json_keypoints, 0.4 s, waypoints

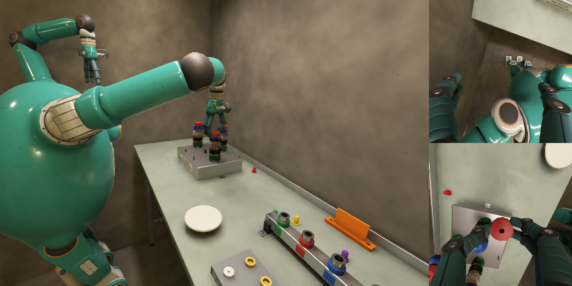R 507 -237 235, 0 0 -100, -100 -2 0, 27, tips 0 -22 145, 12 23 146, -12 22 146. L 189 266 427, 0 0 -100, 0 -100 0, 126, tips 0 75 145, 12 -74 147, -12 -74 147. Base. Camera -78 -863 489, 65 69 -33, 74 -67 3
{"right": {"points": [506.9, -237.1, 354.9, 530.9, -236.5, 234.9, 483.5, -237.6, 234.8], "thumb": [0.0, -21.7, 145.0], "index": [11.5, 23.4, 146.3], "middle": [-11.5, 22.2, 145.9]}, "left": {"points": [189.5, 266.0, 547.0, 189.5, 192.8, 427.1, 189.5, 338.9, 426.9], "thumb": [0.0, 75.1, 145.4], "index": [11.5, -74.0, 146.6], "middle": [-11.5, -74.0, 146.5]}, "base": [0.0, 0.0, 0.000]}

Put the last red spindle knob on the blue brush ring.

{"right": {"points": [565.9, -165.4, 388.0, 582.3, -162.8, 268.1, 550.2, -168.0, 268.0], "thumb": [0.0, -2.8, 137.5], "index": [11.5, 7.4, 140.8], "middle": [-11.5, 7.7, 140.9]}, "left": {"points": [189.4, 266.2, 547.0, 189.4, 192.8, 427.2, 189.4, 338.9, 426.8]}, "base": [0.0, -0.1, 0.000]}
